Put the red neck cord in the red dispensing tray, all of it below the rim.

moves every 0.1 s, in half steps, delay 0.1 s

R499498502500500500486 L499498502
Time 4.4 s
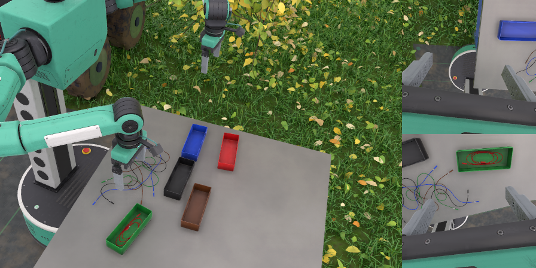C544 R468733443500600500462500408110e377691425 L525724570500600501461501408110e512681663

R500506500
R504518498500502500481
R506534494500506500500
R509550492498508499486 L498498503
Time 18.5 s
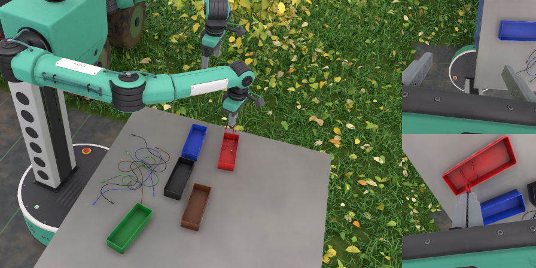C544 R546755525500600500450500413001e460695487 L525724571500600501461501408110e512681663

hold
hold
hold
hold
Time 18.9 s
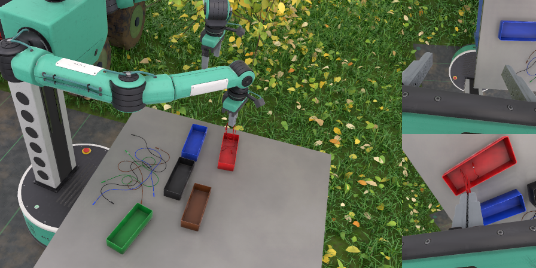C544 R546755525500600500450500413001e460695487 L525724571500600501461501408110e512681663

hold
hold
hold
hold
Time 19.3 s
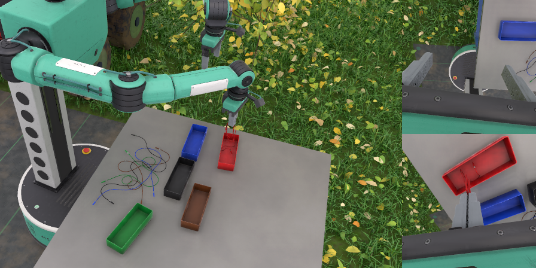C544 R546755525500600500450500413001e460695487 L525724571500600501461501408110e512681663

hold
hold
hold
hold
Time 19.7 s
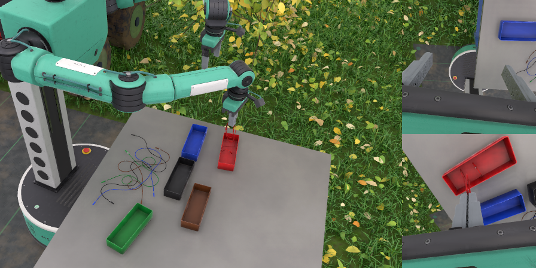C544 R546755525500600500450500413001e460695487 L525724571500600501461501408110e512681663

hold
hold
hold
hold
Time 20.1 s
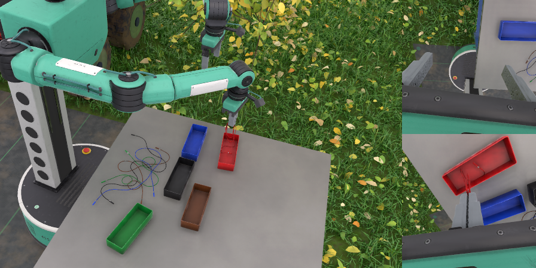C544 R546755525500600500450500413001e460695487 L525724571500600501461501408110e512681663

hold
hold
hold
R499512497
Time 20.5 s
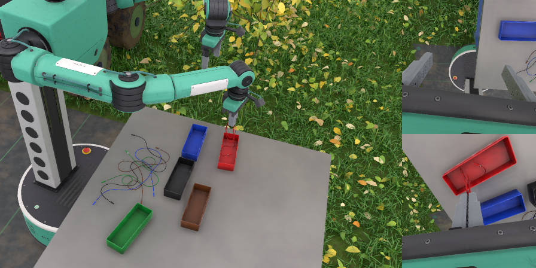C544 R546755525500600500450500413001e460695487 L525724571500600501461501408110e512681663

R500528496
R501544494
R502552492
R502558488
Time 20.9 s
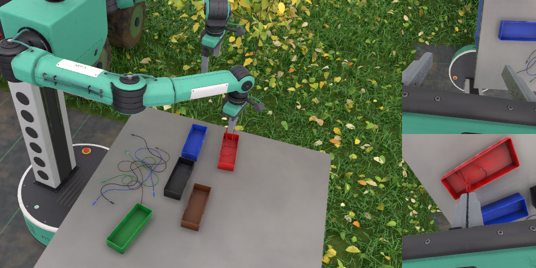C544 R547761525500600500450500413001e461698488 L525724571500600500461501408110e512681663

R499558481
R494554471
R491548463
R489538455
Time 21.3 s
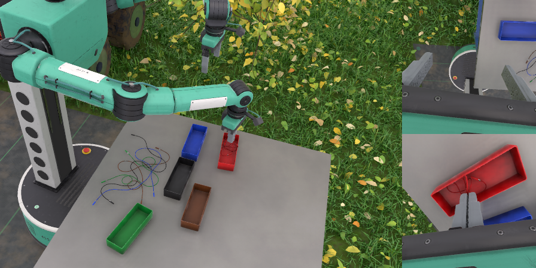C544 R547775520500600500450500413001e460706486 L526724571500600500461501408110e512681663

R489526450
R490516457
R492510470
R494502483
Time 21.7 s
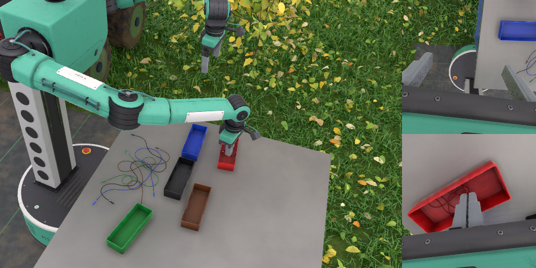C544 R546780511500600500450500413001e458708481 L525724571500600501461501408110e512681663

hold
hold
R497498501
hold
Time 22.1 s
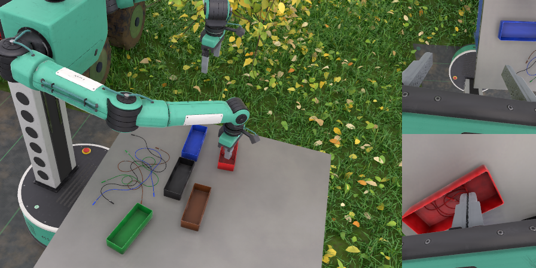C544 R546781509500600500450500413001e457708481 L525724571500600501461501408110e512681663

hold
hold
R497498501500500500512
hold
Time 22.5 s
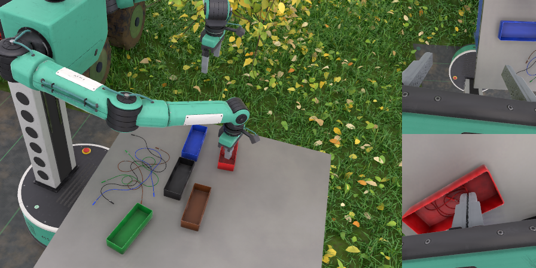C544 R546781509500600500450500413004e458709481 L525724571500600501461501408110e512681663

hold
R497498498
R497490498
R497476498
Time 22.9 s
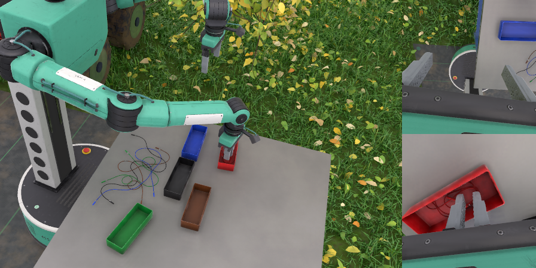C544 R546781509500600500450500413013e458708481 L525724571500600501461501408110e512681663

R497460501499500497511
R497444501
R496428500500500500540
R496416500502500501540
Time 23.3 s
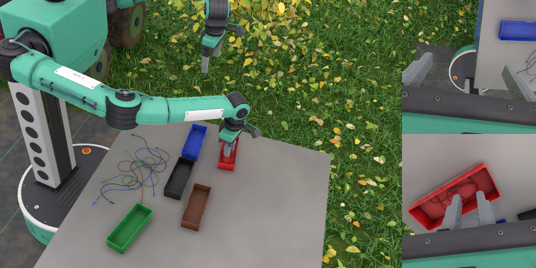C544 R546773509501600499450500413024e457704479 L525724571500600501461501408110e512681663

R497414501500500500540
R497418501500500500540
R497430501500500500526
R497444498
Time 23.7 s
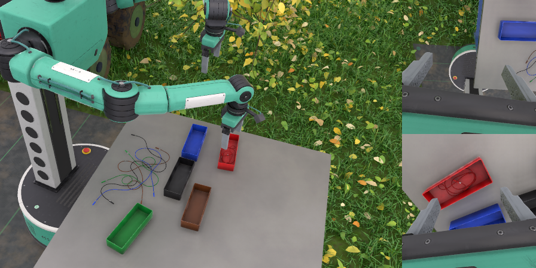C544 R546754510501600500450500413110e456694479 L525724571500600501461501408110e512681663

R497464498
hold
hold
R497500501
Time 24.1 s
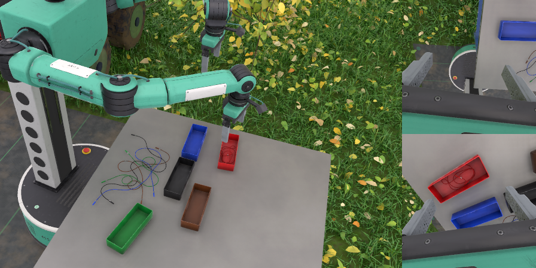C544 R546748509501600500450500413110e456692479 L525724571500600501461501408110e512681663

hold
hold
hold
hold
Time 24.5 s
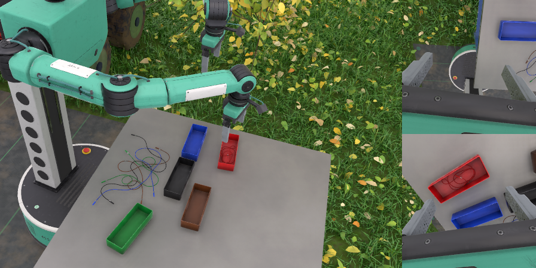C544 R546748509501600500450500413110e456692479 L525724571500600501461501408110e512681663

hold
hold
hold
hold
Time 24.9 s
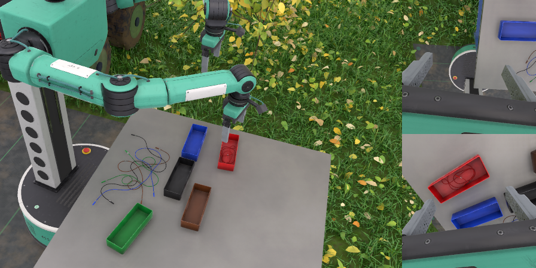C544 R546748509501600500450500413110e456692479 L525724571500600501461501408110e512681663

hold
hold
hold
hold
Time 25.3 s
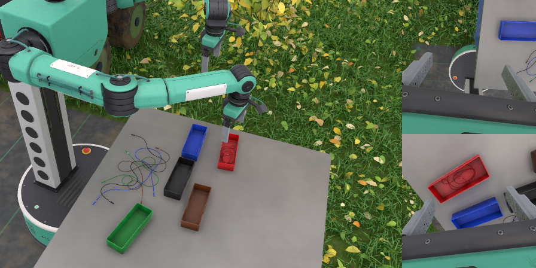C544 R546748509501600500450500413110e456692479 L525724571500600501461501408110e512681663

hold
hold
hold
hold
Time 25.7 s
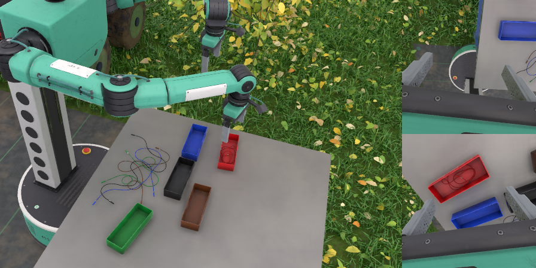C544 R546748509501600500450500413110e456692479 L525724571500600501461501408110e512681663

hold
hold
hold
hold
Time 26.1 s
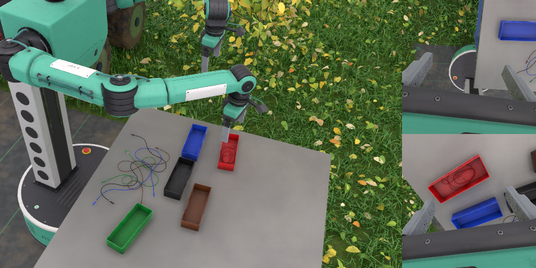C544 R546748509501600500450500413110e456692479 L525724571500600501461501408110e512681663

hold
hold
hold
hold
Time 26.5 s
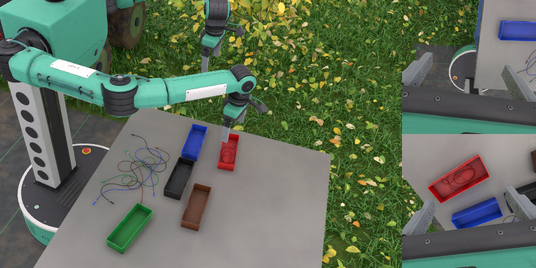C544 R546748509501600500450500413110e456692479 L525724571500600501461501408110e512681663

done
